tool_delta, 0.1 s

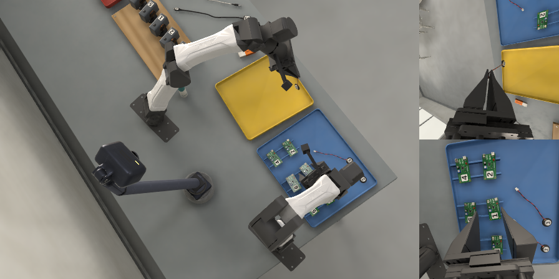R 99 1776 423, -24 91 34, 78 -3 62, 48. L 73 1582 672, 51 86 -3, -85 51 -15, 5. Camera 1834, -11 95 29, 99 12 0

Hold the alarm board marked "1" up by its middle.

R500499500501500500500 L500500500500500500495
